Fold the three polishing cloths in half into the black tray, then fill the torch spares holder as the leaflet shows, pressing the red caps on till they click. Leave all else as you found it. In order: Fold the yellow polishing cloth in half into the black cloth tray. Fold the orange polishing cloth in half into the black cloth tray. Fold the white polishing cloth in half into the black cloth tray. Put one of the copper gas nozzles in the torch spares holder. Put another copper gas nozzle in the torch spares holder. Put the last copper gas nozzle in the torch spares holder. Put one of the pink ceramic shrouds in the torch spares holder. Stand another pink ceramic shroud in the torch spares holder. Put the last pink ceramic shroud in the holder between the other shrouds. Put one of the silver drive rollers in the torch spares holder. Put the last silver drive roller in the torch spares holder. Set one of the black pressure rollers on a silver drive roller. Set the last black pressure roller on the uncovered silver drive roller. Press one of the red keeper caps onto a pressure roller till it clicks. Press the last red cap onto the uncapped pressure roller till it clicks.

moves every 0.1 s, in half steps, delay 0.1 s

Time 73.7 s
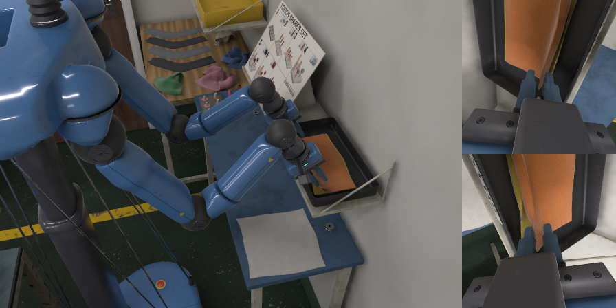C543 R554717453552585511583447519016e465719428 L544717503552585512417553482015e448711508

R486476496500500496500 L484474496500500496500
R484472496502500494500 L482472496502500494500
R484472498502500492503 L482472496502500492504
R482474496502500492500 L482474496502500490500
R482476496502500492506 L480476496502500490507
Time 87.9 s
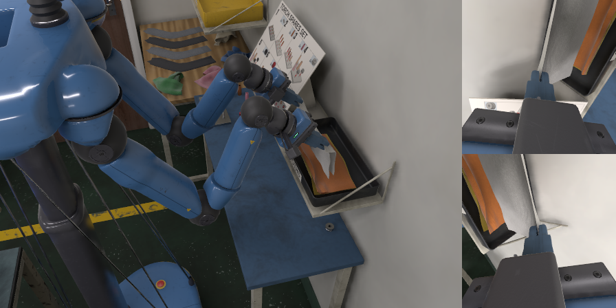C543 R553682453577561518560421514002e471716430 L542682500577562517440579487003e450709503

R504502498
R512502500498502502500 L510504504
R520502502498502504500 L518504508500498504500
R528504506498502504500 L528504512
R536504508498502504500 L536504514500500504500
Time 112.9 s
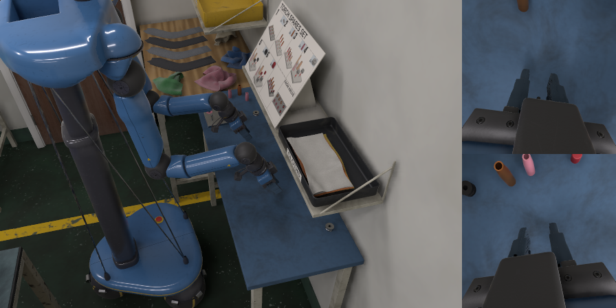C543 R530788515549587511521500402033e424755514 L505788591549587510521500402030e402752608

L500500494502500500500 B504520502
B502511501
hold
hold
hold
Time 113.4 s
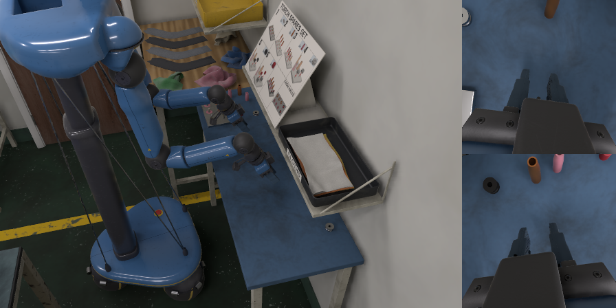C543 R529788525549587511522500402033e423755524 L504788601549587511522500402030e400752618

hold
hold
hold
R506502502 L508502504 B500500500
R512506502 L520506504
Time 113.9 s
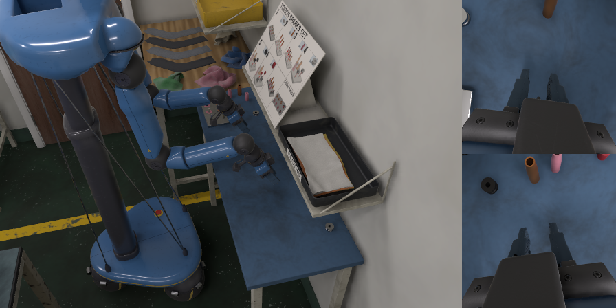C543 R529788524549587511522500402033e423755524 L504788601549587511522500402030e400752617

R522510502 L532508506
R530512504500500500497 L540510508
R532512506 L542512512
R532512508 L542512514
R534512508 L542512512
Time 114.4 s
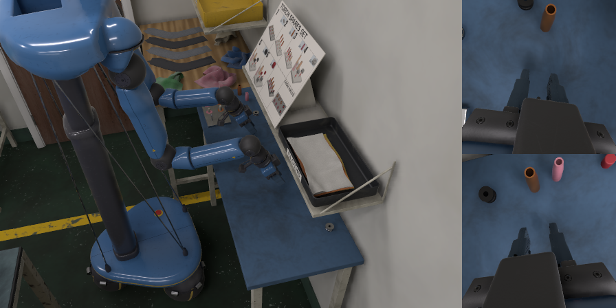C543 R536791525549587511522500402033e428754523 L513791603548587511522501402030e407749616

R534510508 L542512510
R534512508 L542512510
R538512508 L542510510
R538512508 L542510510498500498500
R538512510 L544512512
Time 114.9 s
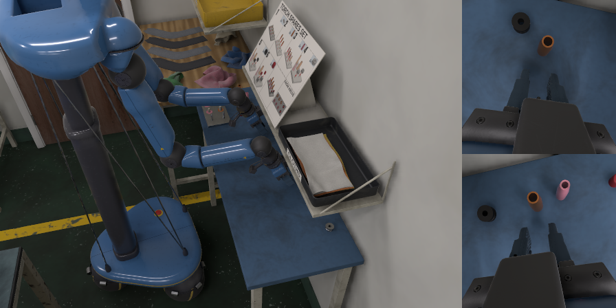C543 R545794527549587511522500402030e437752523 L524795605548587511522500402030e418744616

R540510510 L542512512500500500500
R542510510 L540510508
R534508508 L530508506
R522504506 L520506506
R508502502
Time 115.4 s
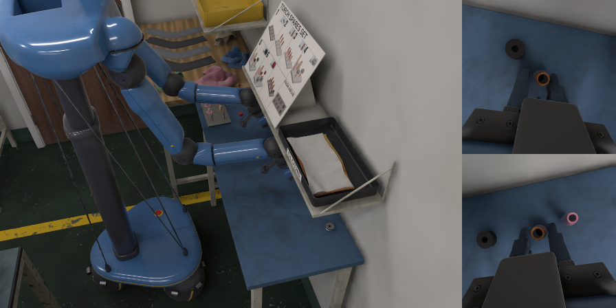C543 R556798530549587511522500402030e448749524 L536798608549587511522500402030e429738616

L502498500
hold
hold
hold
hold
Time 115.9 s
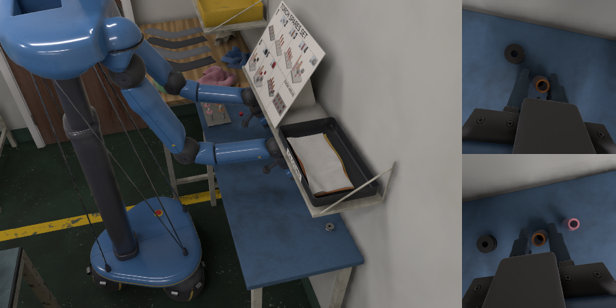C543 R557798530549587511522500402030e449748524 L537798608549587511522500402030e430736616

hold
R500498500 L498502500
hold
L500500500
hold
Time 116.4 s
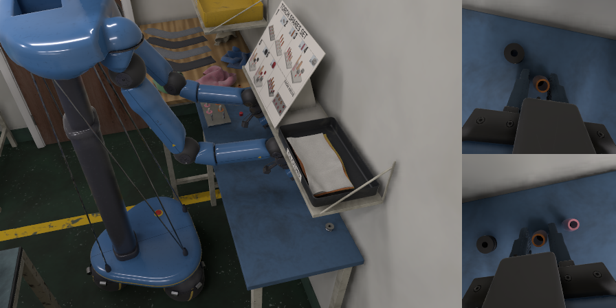C543 R557798530549587511522500402030e449748524 L537799608549587511522500402030e430737616

hold
L500498498
R500500498500500500470 L500496496500500500470
hold
hold
hold
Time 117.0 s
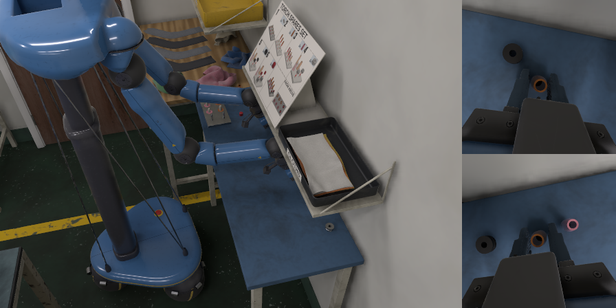C543 R558798530549587511522500402030e449748524 L537798608549587511522500402028e430736615

hold
hold
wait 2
R492490498 L492492498
R480482496 L480482496
R464480490 L464480492
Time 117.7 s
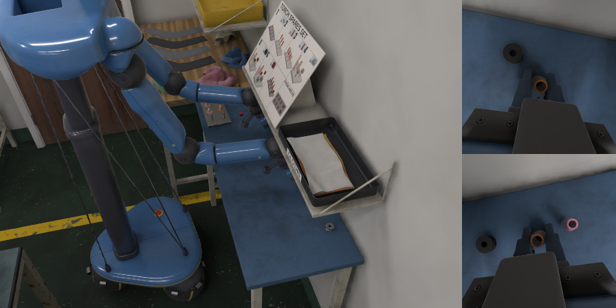C543 R557797530549587511522500402022e448748524 L536798608549587511522500402022e429737615

R448484487 L450482493
R444486489 L444484495
R450488493 L444486497
R458488498498496500500 L446486505
R464488506498492500500 L450484513
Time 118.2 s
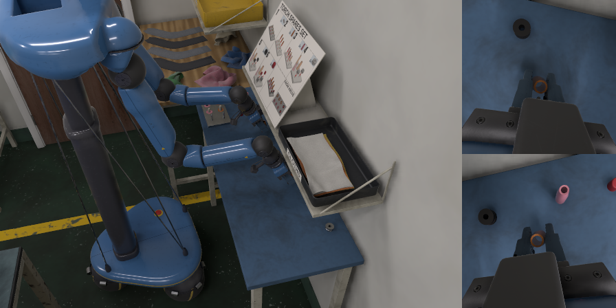C543 R544793527549587511522500402022e436753523 L523793606549587511522500402022e417745616

R466486516500486500500 L452480521
R466484522500482500500 L450478527
R466484528500478500500 L450478531
R466486532500476500500 L452480535
R470486536500476500500 L456486538
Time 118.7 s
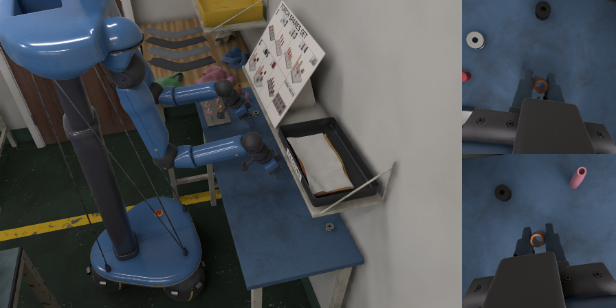C543 R535790532547587517535499406022e429754524 L510787612549587511522500402022e403751620

R470490536500476500500 L458490538
R472492538500476500500 L460492538
R472492540500476502500 L460494538
R470492546500476500500 L462496540
R471494550500476500500 L462496542
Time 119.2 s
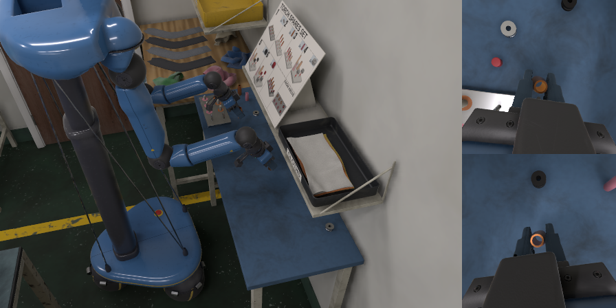C543 R527787542542587527556499417022e425755524 L498785623549587511522500402022e392754624

R471494554502476500500 L462496544
R471492554502474500500 L464498546
R471494556500474500500 L465498548
R471494558500474500500 L465498548
R471496558500476500500 L467498548
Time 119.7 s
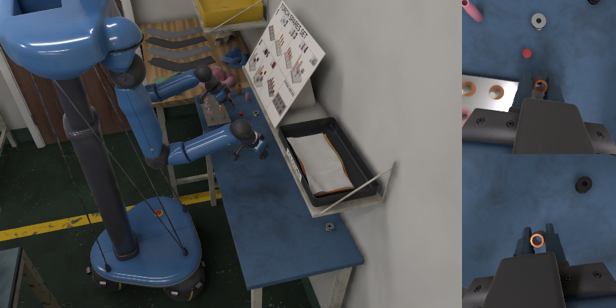C543 R519785557534587537574499433022e422755525 L488784635549587511522500402022e383755625

R473496556500476500500 L469498550
R473498554500476500500 L471498550
R475498552500478500500 L471500548
R475498550500480502500 L473502550
R477498548502482502500 L473506550
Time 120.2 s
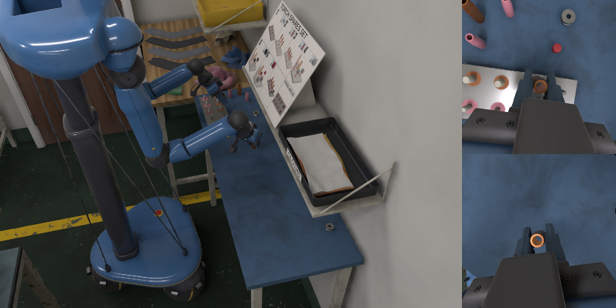C543 R511784572525587543587499451022e422755527 L479784649549587511522500402022e376756625

R478498546502482500500 L475512550
R480498542500484500500 L479514548
R484498532500488500500 L482512536
R490500520500492500500 L488510524
R494500508 L494504512
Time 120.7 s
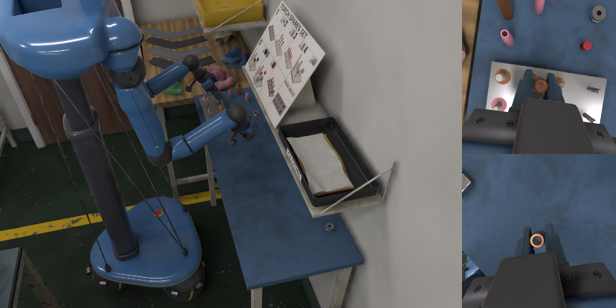C543 R506784584518587546594500465022e424755528 L473787662549587511522500402022e373756624

R498500502 L498500502
hold
hold
hold
L502500502
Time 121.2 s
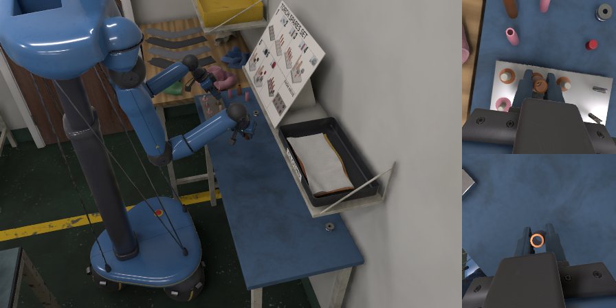C543 R505784585517587547594500466022e424755529 L472787663549587511522500402022e373756624

L504502502
L502506500
L500508500
L500510500
L500510500
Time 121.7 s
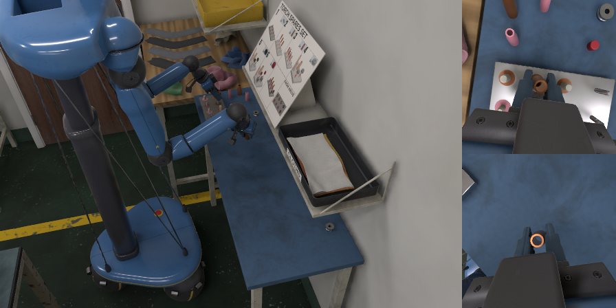C543 R505784585517587547594500466022e424755529 L473789664549587511522500402022e374756624

L500510500
L500508500
L500508500
L498510498
L498510498
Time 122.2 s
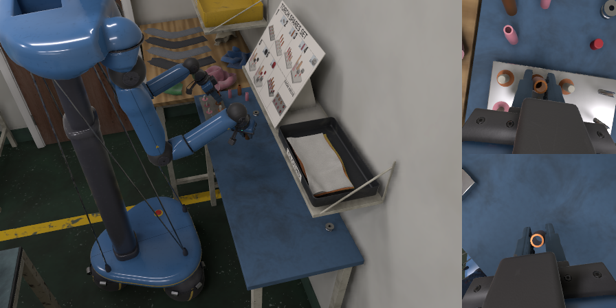C543 R505784585517587547594500466022e424755529 L473792664549587511522500402022e373756624

L500508500
L500508500
L500508500
hold
hold
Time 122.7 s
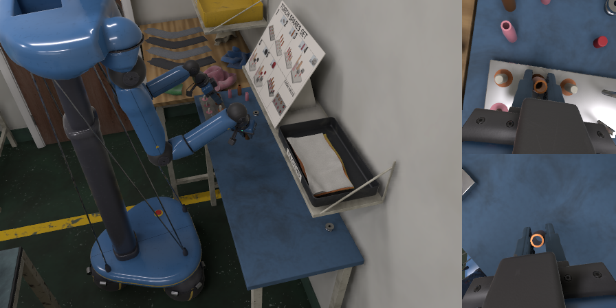C543 R505784585517587547594500466022e424755529 L473794663549587511522500402022e372756624

L500500500
hold
L500500500500500500510
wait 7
R498498502 L500498500
R494496510 L500486500
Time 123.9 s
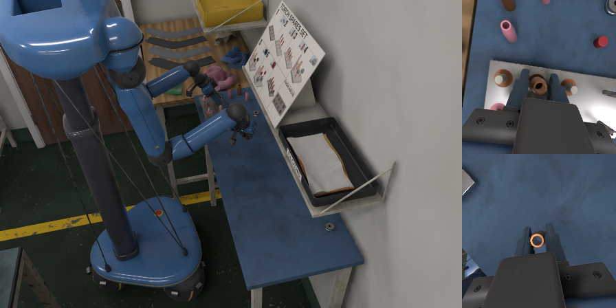C543 R505784585517587547594500466022e424755529 L473794663549587511522500402032e372756624

R490496522 L498470500500498502500
R484494536 L498454500498494506500
R478492546 L498446500498494506500
R477494550502498500500 L498456502498494506500
R477496550 L500470502498494506500
